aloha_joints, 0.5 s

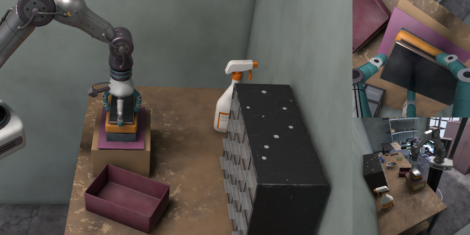R joints 38 31 97 52 -82, 359 -234 193, 0 0 -100, 72 69 0, 80, tips 0 -46 123, 41 24 123, -40 23 123. Torso joints 705. Camera -407 -1090 1056, 61 51 -61, 68 -73 6
[0.664, 0.542, 1.687, 0.910, -1.428, 0.67, 0.000, -0.046, 0.123, 0.041, 0.024, 0.123, -0.040, 0.023, 0.123, 0.705]

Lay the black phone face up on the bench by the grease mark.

[0.653, 0.511, 1.657, 0.971, -1.416, 0.52, 0.000, -0.029, 0.121, 0.016, 0.009, 0.118, -0.014, 0.009, 0.118, 0.705]
